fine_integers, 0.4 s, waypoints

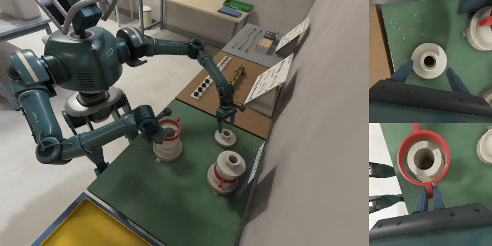R 458 42 178, -8 32 -95, 97 23 0, 13. L 574 420 88, 36 -4 -93, -10 -100 0, 84. Base. Camera 822 -253 812, -42 53 -74, 69 71 11
45758,4211,17803,-17760,-22483,-2935,1313,57371,41959,8848,30643,-1457,5733,8392,0,0,0

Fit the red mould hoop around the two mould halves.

45616,5583,16799,-17147,-22951,-2936,110,57379,41892,8819,30638,-1460,5736,8392,5,33,1
